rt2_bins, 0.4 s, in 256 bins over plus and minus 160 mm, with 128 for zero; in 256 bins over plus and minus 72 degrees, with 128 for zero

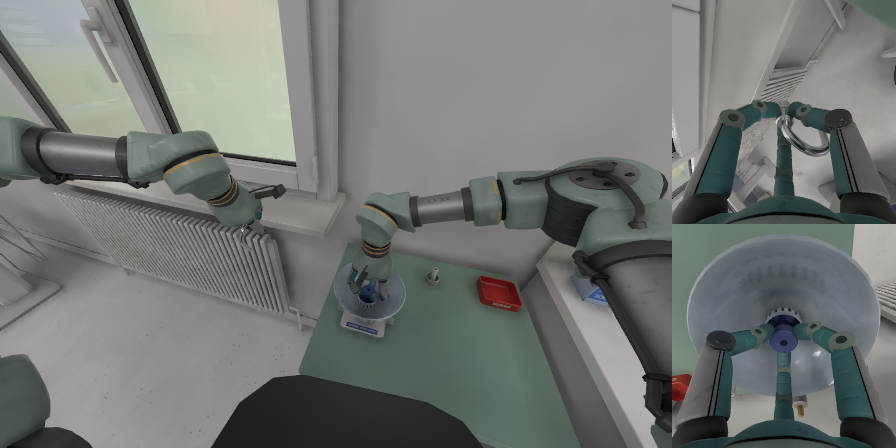R 467 0 114, 0 0 -100, 76 65 0, 25, tips 0 -21 146, 17 10 146, -17 10 146. L 487 288 280, 53 8 -85, -48 -79 -38, 14, tips 0 15 147, 12 -7 146, -13 -7 146. Base. Camera 111 18 608, 77 15 -62, 19 -98 0

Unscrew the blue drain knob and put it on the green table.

0 128 128 128 128 128 128 202 128 115 133 143 138 136 111 136 136 128 128 128 128 128 128 255 128 128 128 128 128 128 128 128 128 128 128 128
